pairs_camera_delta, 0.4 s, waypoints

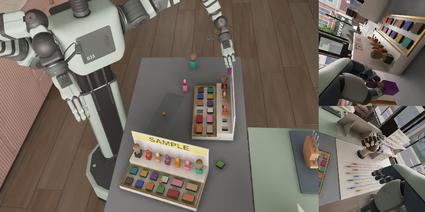R -239 0 960, 10 68 73, 52 58 -62, 81, tips 13 -10 103, 18 89 104, 3 90 105, -11 90 102. L 336 -199 1533, 35 76 55, 6 -60 79, 10, tips 12 -27 104, 20 -50 105, 5 -50 105, -8 -34 50. Base. Camera 1120, -10 -68 -72

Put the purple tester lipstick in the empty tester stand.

R: position x=+0 y=+0 z=+0 rotation rx=+0.0 ry=+0.1 rz=-0.1 | L: position x=-15 y=-45 z=-83 rotation rx=+0.3 ry=-2.0 rz=-1.5 grip=-10 thumb thumb_x=+1 thumb_y=-10 thumb_z=-3 index index_x=-1 index_y=+4 index_z=-2 middle middle_x=+0 middle_y=+4 middle_z=-2 ring ring_x=+0 ring_y=-1 ring_z=-2 | base forward=+0 left=+0 turn_left=+0.0
